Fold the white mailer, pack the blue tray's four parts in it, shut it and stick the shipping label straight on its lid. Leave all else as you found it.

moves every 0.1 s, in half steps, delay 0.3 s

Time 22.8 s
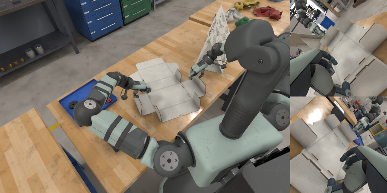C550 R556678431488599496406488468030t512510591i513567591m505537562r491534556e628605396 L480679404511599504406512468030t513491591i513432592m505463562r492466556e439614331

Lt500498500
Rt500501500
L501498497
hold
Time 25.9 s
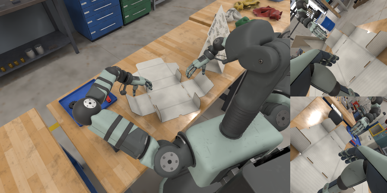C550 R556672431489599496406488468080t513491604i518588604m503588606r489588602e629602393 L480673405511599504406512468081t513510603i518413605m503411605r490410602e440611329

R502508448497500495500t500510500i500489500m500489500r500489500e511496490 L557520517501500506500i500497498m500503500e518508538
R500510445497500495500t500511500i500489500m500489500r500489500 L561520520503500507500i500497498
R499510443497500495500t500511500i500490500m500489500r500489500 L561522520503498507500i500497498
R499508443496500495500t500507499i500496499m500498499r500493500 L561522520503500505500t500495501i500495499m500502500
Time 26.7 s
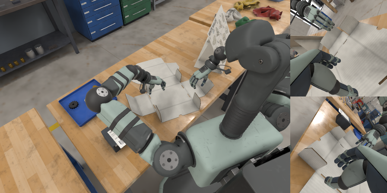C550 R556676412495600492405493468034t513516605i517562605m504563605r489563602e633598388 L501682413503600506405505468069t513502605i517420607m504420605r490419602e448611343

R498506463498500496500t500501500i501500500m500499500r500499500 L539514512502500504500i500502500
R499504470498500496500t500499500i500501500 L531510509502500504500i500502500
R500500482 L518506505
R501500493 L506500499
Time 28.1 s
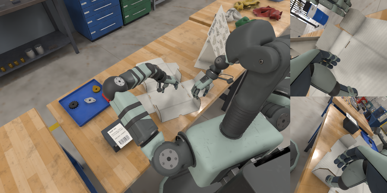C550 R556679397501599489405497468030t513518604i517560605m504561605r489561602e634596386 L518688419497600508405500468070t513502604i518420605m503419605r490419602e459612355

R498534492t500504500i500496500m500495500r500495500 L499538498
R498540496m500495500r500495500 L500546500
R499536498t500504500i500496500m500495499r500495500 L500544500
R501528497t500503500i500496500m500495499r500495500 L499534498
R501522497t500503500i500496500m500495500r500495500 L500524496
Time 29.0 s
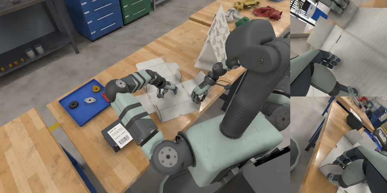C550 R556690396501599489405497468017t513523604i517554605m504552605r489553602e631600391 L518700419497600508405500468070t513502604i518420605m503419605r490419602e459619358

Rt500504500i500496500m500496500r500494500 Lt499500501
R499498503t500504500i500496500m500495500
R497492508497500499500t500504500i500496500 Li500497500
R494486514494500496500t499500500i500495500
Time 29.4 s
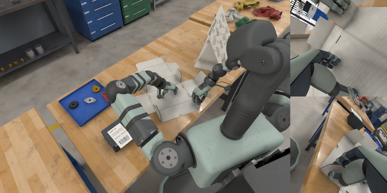C550 R556691396501599489405497468008t513527604i517549605m504547605r489547602e630600392 L518700419498600509405501469070t513502604i517421605m503419605r490419602e459620358

R491482518491500495500t500504499i500498500m500499499r500498499 Li501496500
R491482522491502495500t501512496i500495498m500497498r501497499 L496522497
R491484527491502495500t502521491i499492495m500495497r501496498 Li500497499
R489486532489500496500t502522490i499490495m500494497 Lt500495501i500501500m500502500
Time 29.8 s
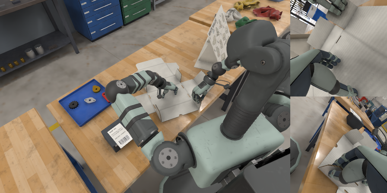C550 R556689397502599487405498468002t513530605i517545605m504544606r489543603e629600392 L519700419498600509405501469069t513502605i517421606m503419605r490419602e459620358

R486488536488500494500m501493496r501495498 Lt500488501i500505500m500504500
R484490536488500494500 Lt501484501i501508501m500505500
R482494537491500495500t501520491m501492496r501494497 Lt501485501i501508501m500503500
R484502541491500495500 Lt501488501i501507501m500501500
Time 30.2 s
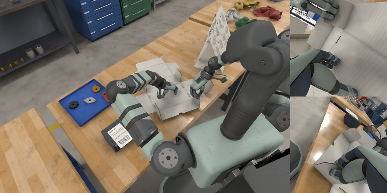C550 R554686402506598479405499468000t514532604i517543604m503543605r489544603e625600394 L519700419498600509405501468070t512502605i517421606m503420605r490419602e459620358

R486508540489500496500 Lt502492500i501504500m500499500
R487514537489500496500 Lt502495500i502503500m500498500
R489522537491500495500 Lt502497500i502502500m500497500
R491528531491500495500 Lt502498500i502501500
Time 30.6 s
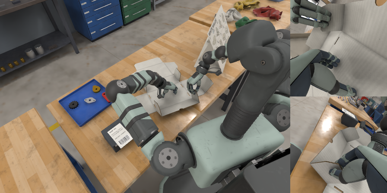C550 R551684409510595470406500467000t515533604i516543604m505543605r489544603e618603398 L518700419497600510405500468065t511500605i516420605m503424605r490419602e460620358

R492530524492500497500
R493530519494500496500 Lt502499500i502500500
R498526510
Rt499520491r501493497 Lt502499501i501499501m500498500
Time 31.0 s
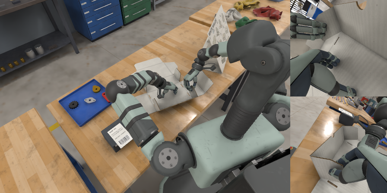C550 R548686416513592463406500466000t515533604i516542604m505543605r489544603e612608403 L518700419497600510405501468067t511500604i516421605m503422605r490419602e460620358

hold
Lt502500500
Rt499515494i501494497m499495497r501495497
Rt500505498i500498499m500498499r500498499
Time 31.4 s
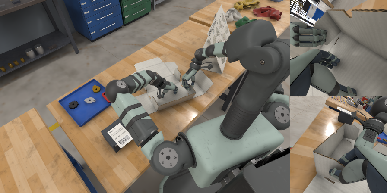C550 R547688419514591460406500465000t514532604i516542604m505543605r489544603e609611405 L518700419498600510405501468067t511501604i516421605m503421605r490419602e460620358

R503510496t501500500i500501500m500501500r500501500 L497524495
R503506496t501500500
R503500496500502500500t500500499i500502500m500502500r500502500
R502492499t499500499r500502500
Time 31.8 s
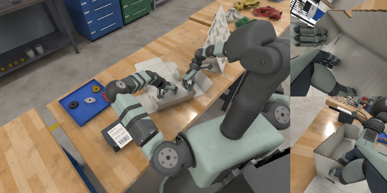C550 R547688419514591460406500465000t514531604i517542604m504543604r489543603e609611405 L518700419498600510405501468068t511501604i516421606m503420605r490419602e459620358

R500484500t499498500i499503500m501503500r500504500
R500460500t499493500i499508500m501509500r500508500
R498434505503500501500t499490501i500512501m500512501r500512500
R492432526513500505500t499489500i501513501m499513500r501509499
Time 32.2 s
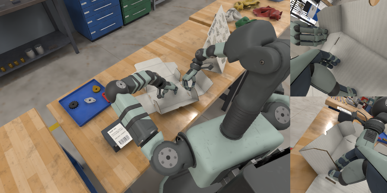C550 R547688419514591460406500466002t514529604i517544604m505545605r489545603e609611404 L518700419498600510405502468068t511501604i516422606m503420605r490419602e459620358

R485448552525500510500t499493500r500509499
R478480575536502514500t499497500i501505500m499505500
R473510591544502517500i501502500r500504500
R472524598549502519500
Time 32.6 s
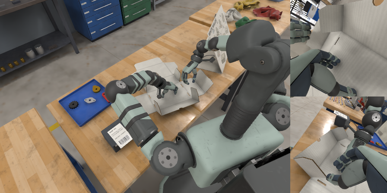C550 R546675423512594467406500466025t513519604i517557605m505558605r490556602e611605401 L518700419498600510405502468068t511501604i516422606m503420605r490419602e459620358

R471524596549502519500e483526515
R475520586543502515500
R479518568535502512500
R487510537521500507500
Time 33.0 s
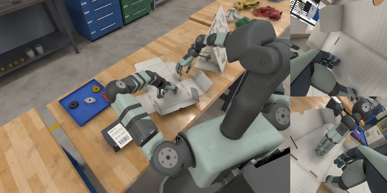C550 R539677444498600500405498467030t512518604i518560605m504561605r490561602e607605402 L518700419498600510405502469068t511501604i516422606m503420605r490419602e459620358

hold
R503500501
hold
R498504501t500502500m500498500r500499500
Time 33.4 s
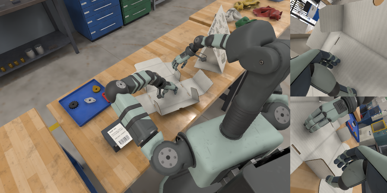C550 R535679457490597521405498468030t512518604i518560605m504561605r490561602e604610404 L518700419498600510405502469068t511501604i516422606m503420605r490419602e459620358

R490518507500496500500t500505500i500496500m500495500r500495500
R485534514500492500500
R488540512t500504500m500495500r500495500
R495538504t500504500i500496500m500495500r500495500
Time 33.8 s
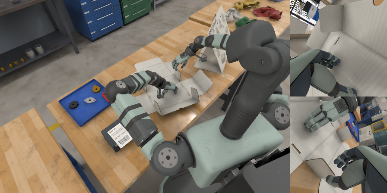C550 R535680457490597521406498467029t512519604i518560605m504560605r490561602e604610404 L518700419498600510405502469068t511501604i516422606m503420605r490419602e459620358

R500530500i500496500m500495500r500495500
R502522499t500503500m500495500r500495500
R502514499t500503500i500496500m500495500r500495500
R500506500t500504500i500496500m500495500r500495500
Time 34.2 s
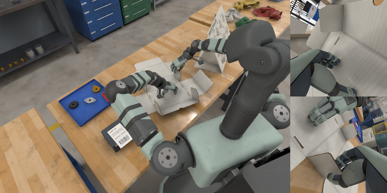C550 R533688459490597520407498464018t513524604i518555605m504554605r490554602e600616407 L518700419498600510405502469068t511501604i516422606m503420605r490419602e459620358

R500502500t500504500i500496500m499495500r500495500
Rt500504500i500496500m499495500r500495500
Rt500504500i500496500m500495500r500495500
Rt500504500i500496500
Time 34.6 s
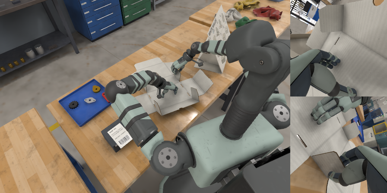C550 R533691459490597520407498464009t513528604i518550605m504548605r490548602e600618407 L518700419498600510405502469068t511501604i516422606m503420605r490419602e459620358

Rt500499500i500495500m500499499
Rt500499500i500495500
Rt501514495i499495497m500495497r500496500
Rt503527488i499489493m501492496r500496500
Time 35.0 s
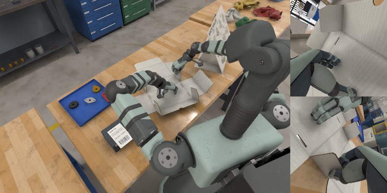C550 R533691459490597520407498464002t513530605i518546605m503544606r490543602e600618407 L518700419498600510405502469068t511501604i516422606m503420605r490419602e459620358

R502496495503500501500t505534481i499485490m501489495r501493497
R504490489r502493496
R506486484505500502500t504531482i499486492m500489494r502492496 L497524493497498504500
R507484481505500502500t504532482i499486493r501493497
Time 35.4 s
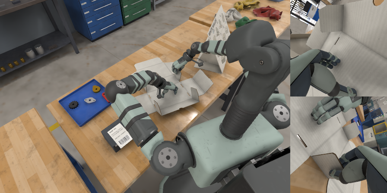C550 R533691459490597521407498464000t513532604i517542604m504542605r489542603e600618407 L518700420498600510405502469068t511501604i516422606m503420605r490419602e459620358

R505484478505500502500r501494497
R506484475505500502500i499487493
R507484472507500501500
R508484470507500501500
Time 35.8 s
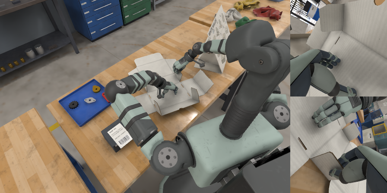C550 R534688456488596525407498464000t513532604i518542604m504542605r489541602e603614406 L519700419498600510405502468068t511501604i517421606m503420605r490419602e459620358

R507486468505500502500
R507488468505500502500e525482488
R506492466507502501500
R506494466507502501500
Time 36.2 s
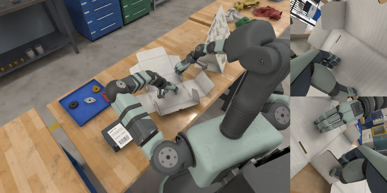C550 R536687451487594531407499464000t513532604i517542604m504541605r490541602e607608403 L519700419498600509405501469068t512501604i518419606m503420605r490419602e459620358

R508500465505500502500
R508506465504500503500
R508512465504500503500
R507518468504500500500t507532482r501496498
